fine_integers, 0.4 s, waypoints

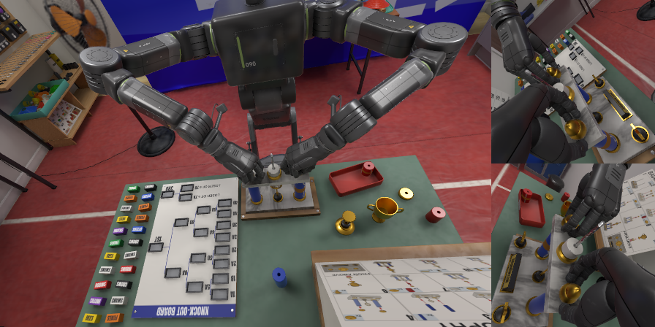R 448 -69 1066, 0 0 -100, 39 92 0, 31, tips 15 24 124, 24 70 125, 6 69 125, -10 40 66, -21 39 60. L 447 82 1066, 0 -1 -100, 5 100 -1, 32, tips 15 -23 125, 24 -70 125, 7 -70 125, -10 -40 65, -22 -39 59. Base. Camera 828 28 1641, -59 -15 -80, -1 98 -18
44833,-6939,106611,-6175,-30772,-2,3078,1481,2391,12446,2379,6996,12510,607,6942,12482,-973,3988,6555,-2132,3934,5966,44654,8161,106631,-715,-31361,90,3178,1533,-2343,12451,2365,-7027,12515,652,-7015,12545,-972,-3957,6522,-2162,-3945,5907,0,0,0

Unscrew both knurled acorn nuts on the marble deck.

44649,-6901,106675,-12621,-28658,16,3144,1463,2379,12446,2378,7002,12508,605,6947,12479,-973,3951,6500,-2112,3933,5969,44666,8150,106659,-7414,-30562,61,3178,1548,-2307,12448,2368,-7032,12513,650,-7021,12542,-973,-4040,6551,-2146,-3944,5911,3,-10,-2
